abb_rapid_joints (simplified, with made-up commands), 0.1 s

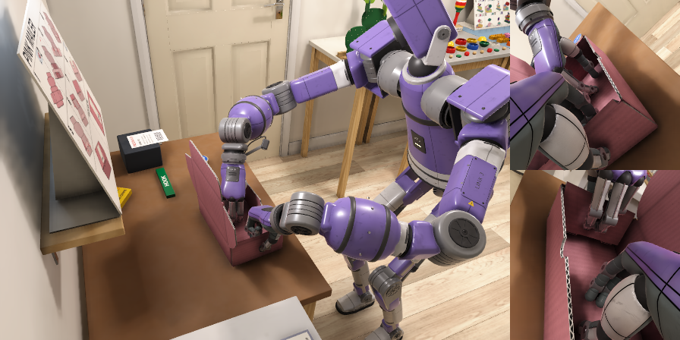R joints 93 28 -61 81 74 -64 -21, 594 -41 817, 0 -1 -100, 46 89 -1, 24, tips 15 26 124, 23 65 124, 6 65 124, -10 41 60. L joints 90 37 -54 82 91 -65 -61, 595 99 841, 24 -9 -97, -3 99 -10, 17, tips 16 -31 123, 23 -63 124, 6 -62 123, -10 -40 61. Torso joints 348. Base. Camera 892 690 1538, -35 -73 -59, -91 41 2
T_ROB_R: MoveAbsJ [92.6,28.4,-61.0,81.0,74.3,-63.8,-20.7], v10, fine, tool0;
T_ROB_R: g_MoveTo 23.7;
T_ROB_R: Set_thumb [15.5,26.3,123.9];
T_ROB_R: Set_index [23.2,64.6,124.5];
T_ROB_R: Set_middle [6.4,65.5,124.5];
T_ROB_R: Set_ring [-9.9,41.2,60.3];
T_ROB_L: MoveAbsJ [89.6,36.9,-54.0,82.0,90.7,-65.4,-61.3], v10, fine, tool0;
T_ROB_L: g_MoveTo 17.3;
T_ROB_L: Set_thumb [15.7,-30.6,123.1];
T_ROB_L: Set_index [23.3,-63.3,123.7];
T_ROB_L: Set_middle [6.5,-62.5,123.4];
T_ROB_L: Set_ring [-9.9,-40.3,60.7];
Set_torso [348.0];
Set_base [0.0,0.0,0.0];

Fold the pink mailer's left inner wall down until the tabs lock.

T_ROB_R: MoveAbsJ [91.5,28.2,-61.3,79.8,74.3,-62.6,-22.1], v80, fine, tool0;
T_ROB_R: g_MoveTo 22.0;
T_ROB_R: Set_thumb [14.7,28.4,123.9];
T_ROB_R: Set_index [23.3,66.2,124.6];
T_ROB_R: Set_middle [6.4,65.1,124.4];
T_ROB_R: Set_ring [-9.9,40.8,62.6];
T_ROB_L: MoveAbsJ [86.9,39.3,-55.1,89.1,82.6,-58.5,-58.5], v300, fine, tool0;
T_ROB_L: g_MoveTo 1.5;
T_ROB_L: Set_thumb [17.1,-46.4,118.3];
T_ROB_L: Set_index [22.9,-59.0,122.9];
T_ROB_L: Set_middle [6.3,-58.7,122.2];
T_ROB_L: Set_ring [-9.9,-40.3,58.5];
Set_base [0.1,0.0,0.0];
